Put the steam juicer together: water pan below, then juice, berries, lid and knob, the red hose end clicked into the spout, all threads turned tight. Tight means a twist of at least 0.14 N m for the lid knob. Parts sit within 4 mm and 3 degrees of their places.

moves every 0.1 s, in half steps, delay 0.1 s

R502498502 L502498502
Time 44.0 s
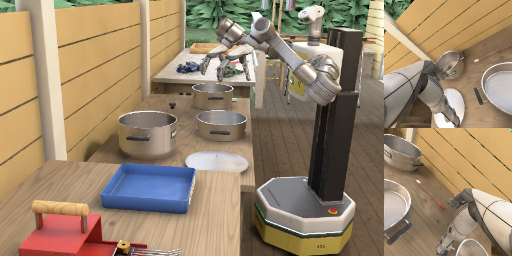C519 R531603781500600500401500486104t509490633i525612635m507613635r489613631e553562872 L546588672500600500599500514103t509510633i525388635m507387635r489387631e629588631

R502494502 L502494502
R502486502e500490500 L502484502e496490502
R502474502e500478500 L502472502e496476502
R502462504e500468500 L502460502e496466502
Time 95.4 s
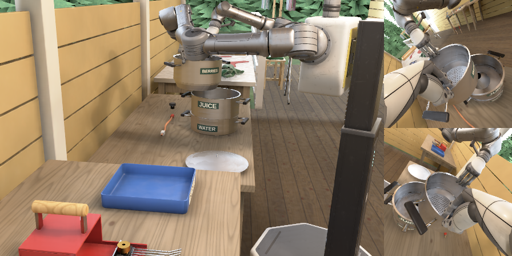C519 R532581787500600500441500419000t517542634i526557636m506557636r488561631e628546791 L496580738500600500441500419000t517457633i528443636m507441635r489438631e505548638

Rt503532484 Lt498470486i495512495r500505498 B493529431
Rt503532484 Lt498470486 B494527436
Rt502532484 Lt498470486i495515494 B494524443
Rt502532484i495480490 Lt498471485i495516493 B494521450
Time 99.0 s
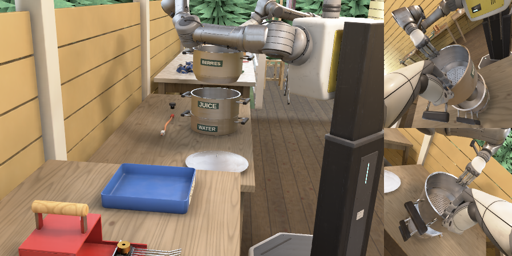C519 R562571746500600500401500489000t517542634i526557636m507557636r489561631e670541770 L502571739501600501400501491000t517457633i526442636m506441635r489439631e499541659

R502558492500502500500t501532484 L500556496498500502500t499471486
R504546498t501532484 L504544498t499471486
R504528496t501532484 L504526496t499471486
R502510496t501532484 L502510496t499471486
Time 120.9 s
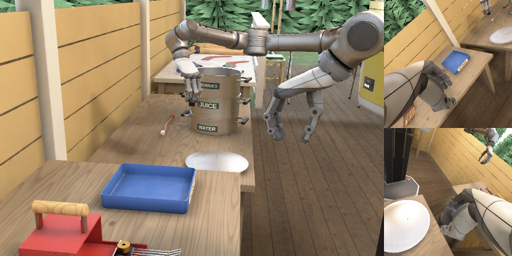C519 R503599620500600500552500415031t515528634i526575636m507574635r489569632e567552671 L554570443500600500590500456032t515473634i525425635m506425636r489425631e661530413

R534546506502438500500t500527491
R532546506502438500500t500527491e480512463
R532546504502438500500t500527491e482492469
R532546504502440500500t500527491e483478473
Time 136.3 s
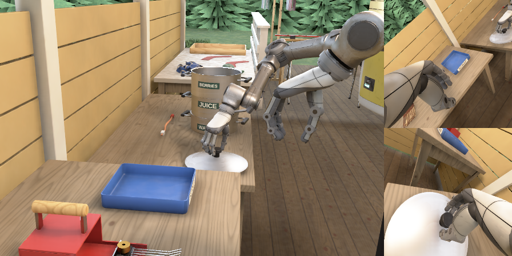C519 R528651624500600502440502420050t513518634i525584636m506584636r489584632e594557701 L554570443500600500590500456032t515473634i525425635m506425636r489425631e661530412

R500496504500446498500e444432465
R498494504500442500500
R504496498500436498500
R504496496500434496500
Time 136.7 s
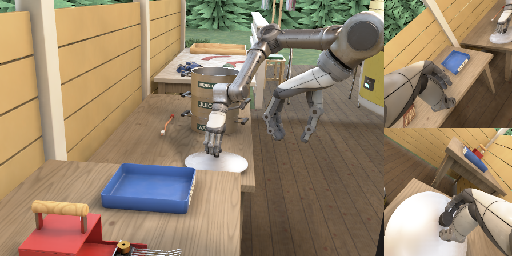C519 R528650625498600502477501403050t513518634i525584636m506584636r489584632e586550695 L554570443500600500590500456032t515473634i525425635m506425636r489425631e661530413

R504498496500424496500
R502496498500406498500
R502498498502394498500e442538429
R502498498502390496500
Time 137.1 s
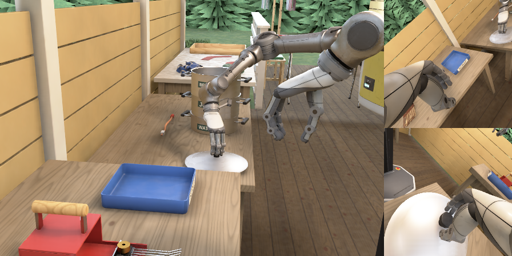C519 R528650624498600501537501407050t513518634i525584636m506584636r489584632e578558686 L554570443500600500590500456032t515473634i525425635m506425636r489425631e661530412

R502498498502388496500e437522409
R502496498502388498500
R502496500504388498500e450508414
R504498500504388498500
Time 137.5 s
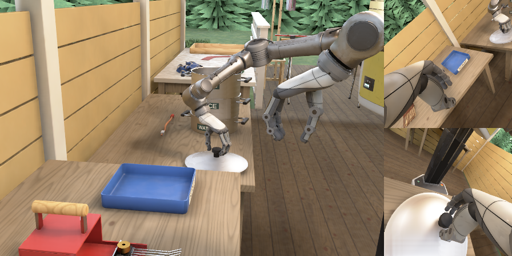C519 R528650624499600500592501462050t513518634i525584636m506584636r489584632e568561670 L554570443500600500590500456032t515473634i525425635m506425636r489425631e661530413

R502498500504388498500
R502498502504388500500e473496449
R502498502504396500500
R500496500504412500500
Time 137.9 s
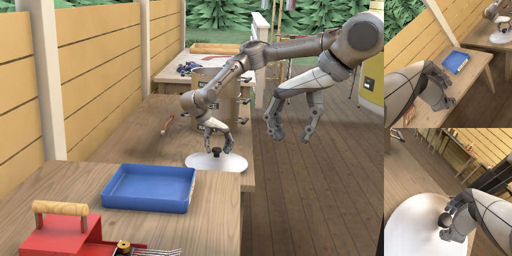C519 R528650624499600500592500540050t513518634i525584636m506584636r489584632e563560661 L554570443500600500590500456032t515473634i525425635m506425636r489425631e661530413

R500496500504440500500
R502498502502472500500
R502500502
hold
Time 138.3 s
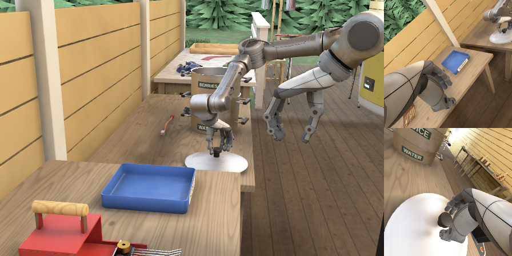C519 R528650624500600501572499570050t513518634i525584636m506584636r489584632e563560660 L554570443500600500590500456032t515473634i525425635m506425636r489425631e661530413

hold
R502498502
Rt500503500i500498500m500498500r500498500
R500498504500504500500t501506500i500495500m500495500r500495500
R500498504500508500500i500495500m500495500r500495500
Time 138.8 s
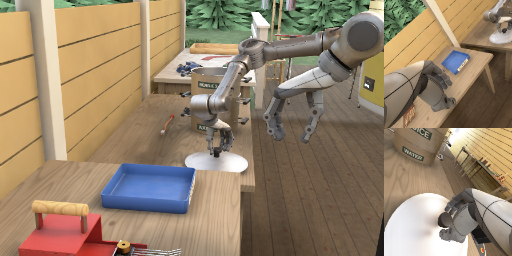C519 R528650624500600502573499569045t514520634i525581636m506582636r489582632e563560660 L554570443500600500590500456032t515473634i525425635m506425636r489425631e661530413

R500500504500514500500t501504500i500494500m500495500r500494500
R500500502500520502500t501503500i500494500m500495500r500494500
R502498502500528502500t500503500i500494500m500495500r500494500
R502498502498536500500t501503500i500494500m500495500r500494500
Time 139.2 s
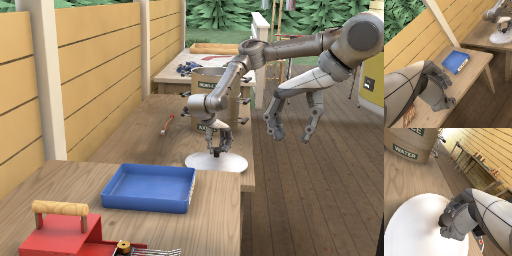C519 R528650624499600502582499557035t514524634i525575636m506576636r489574632e563561660 L554570443500600500590500456032t515473634i525425635m506425636r489425631e661530413

R502500502498554500500t500504499i499497499m500498499r500495500
R500500502498572502500t501515497i499492498m500497499e504506508
R500502502500588502500t502525493i498487496m500494497
R502504502498600502500t502528492i498484495m500492497
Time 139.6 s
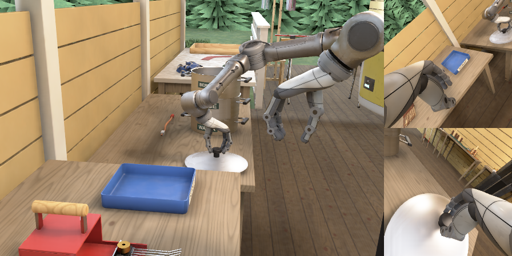C519 R528650624499600502599501512032t515526634i525574636m506574635r489570632e565562663 L554570443500600500590500456032t515473634i525425635m506425636r489425631e661530413

R502504504498604502500t502528492i498482495m500491497r500499500e524504547
R502504504498606502500t502527492r500498500
R502504504498606502500t502528492
R502504504498606502500t502527492e546488572
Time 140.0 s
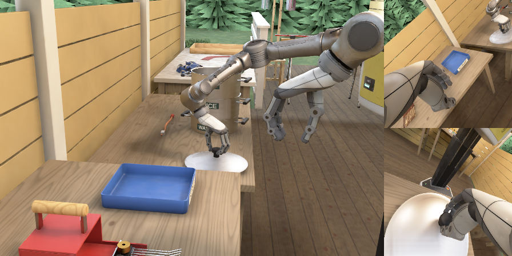C519 R528650624499600502580502440031t515526634i526573636m506574635r489568632e571561675 L554570443500600500590500456032t515473634i525425635m506425636r489425631e661530413

R502504504498606502500t502528492
R502504504498606502500t502527492
R502504504498606504500t502527492e553470565
R502506506498602504500t502527491
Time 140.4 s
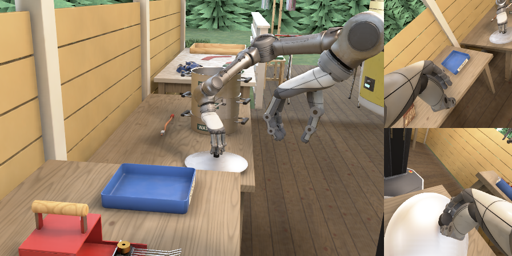C519 R528650624500600503515503401031t515527634i526573636m506574635r489568632e582555690 L554570443500600500590500456032t515473634i525425635m506425636r489425631e661530413

R502504504498584504500t502527491e528454533
R502504504498562504500t502527492
R502506504498552502500t502527492
R506504500498550502500t502527491e531524524
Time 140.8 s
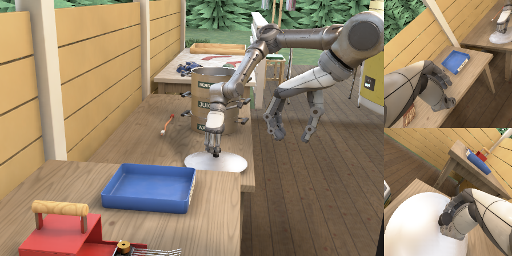C519 R527650624500600502464502407031t515527634i526573636m506574635r489568632e586547695 L554570443500600500590500456032t515473634i525425635m506425636r489425631e661530412

R508504500500554502500t502527491
R508504500500560502500t502527491
R506504502500566504500t502527491
R506506500500580504500t502527492
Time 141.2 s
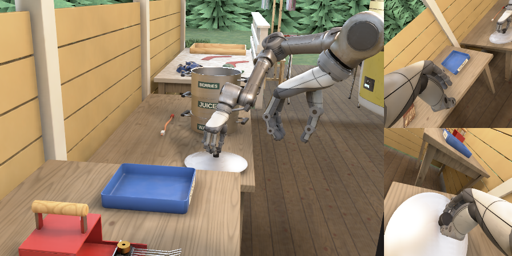C519 R528650624501600502428502431031t515527634i526574636m506574635r489568632e598563702 L554570443500600500590500456032t515473634i525425635m506425636r489425631e661530413

R504504500500594504500t502527491
R502504500500604504500t502527491
R502504500500606504500t502527491
R504504500500596502500t502527491
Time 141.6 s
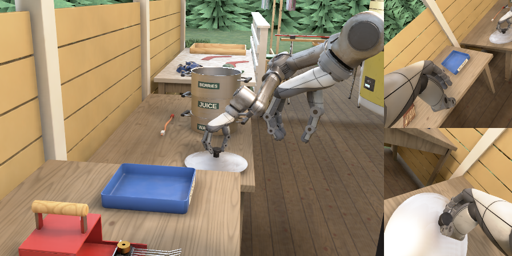C519 R528650624500600501400500495031t515527634i526573636m506574635r489568632e604584697 L554570443500600500590500456032t515473634i525425635m506425636r489425631e661530412

R504504500502580502500t502527491e479566443
R504504500502552502500t502527491i497482494
R504502502502522500500t502527491
Rt502527492
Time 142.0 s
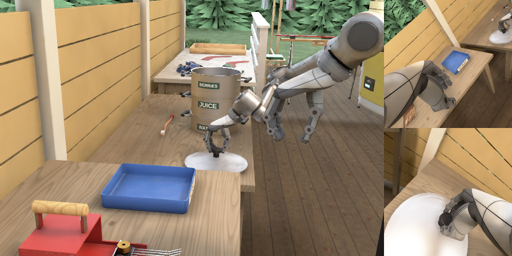C519 R528650624499600500406499535031t515527634i526574636m506574635r489568632e601593690 L554570443500600500590500456032t515473634i525425635m506425636r489425631e661530413

Rt502526492
Rt502524493i497483495m500492498
R502500500502496500500t501511497i499492498m500496499
R502498500502494500500t500499500i501500500m500500499
R502498500502486500500i500501500m500501500r500501500
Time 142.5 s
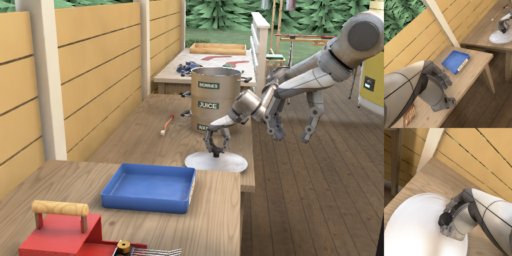C519 R528650624500600501406499534032t515526634i526574636m506575635r489568632e601593690 L554570443500600500590500456032t515473634i525425635m506425636r489425631e661530412

R502498500500478500500
R502498500500462500500t500500499i499501500m500501500r500502500
R502498502500444500500t500499500i500502500m500502500r500503500
R502498502500422500500t499495500i500506500m500506500r500507500
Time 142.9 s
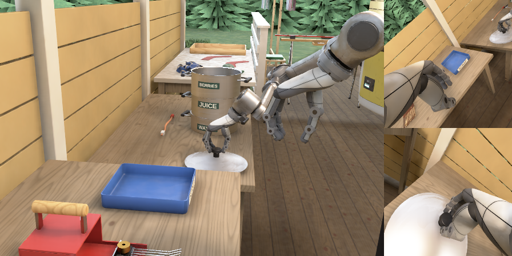C519 R528650624500600502401500513036t514525633i526576636m506577635r489569632e603587695 L554570443500600500590500456032t515473634i525425635m506425636r489425631e661530413

R502498502498402498500t499491501i500508500m500508500r500512500e502410548
R502498502498390498500t499494501i499506500m500505500r500513500
R502496502498388498500t500498500i499502500
R500494502498406498500
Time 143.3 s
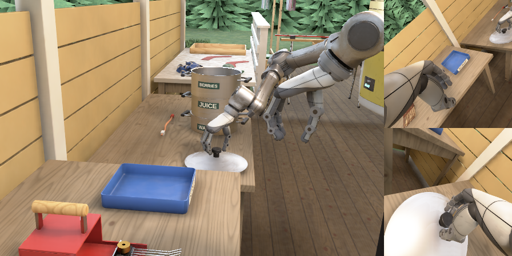C519 R528651624500600503416501445051t513517634i525584636m506584635r489583632e600567702 L554570443500600500590500456032t515473634i525425635m506425636r489425631e661530412

R498492504498430500500
R500496504498444500500
R500496504500448498500e438428461
R498496504502446498500
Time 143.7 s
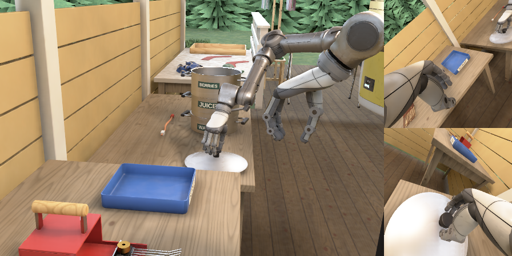C519 R528651624499600501454501411050t513518634i525584636m506584635r489585632e589550697 L554570443500600500590500456032t515473634i525425635m506425636r489425631e661530413

R502496498502440498500
R504496496500436498500
R504496498500432498500
R504496498500416496500e464544456
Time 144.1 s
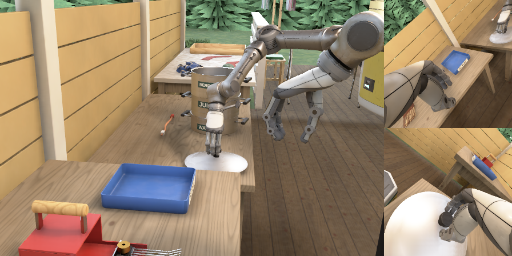C519 R528650625499600502496502400050t513518634i525584636m506584635r489585632e584552693 L554570443500600500590500456032t515473634i525425635m506425636r489425631e661530413

R504498498500400496500
R502498496500390496500e440534421
R502500498502388496500
R500496498502388498500e439518409
